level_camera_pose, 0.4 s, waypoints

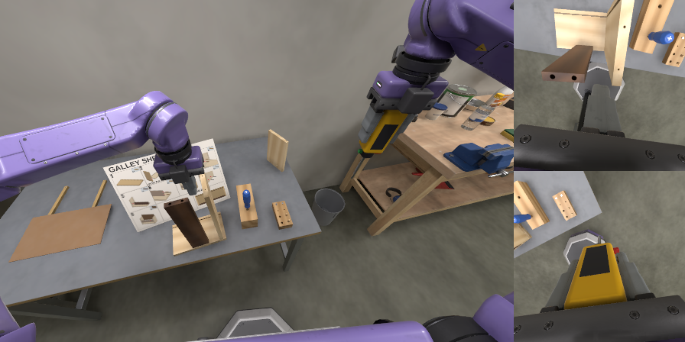R 262 241 323, 1 100 0, 100 -1 -5, 46. L -171 389 290, 0 100 0, 98 0 21, 0. Base. Camera 761, 0 74 67, 100 0 0
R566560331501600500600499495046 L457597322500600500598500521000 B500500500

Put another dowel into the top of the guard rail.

R566560330500600501600500495036 L458597322500600500598500521000 B481502384
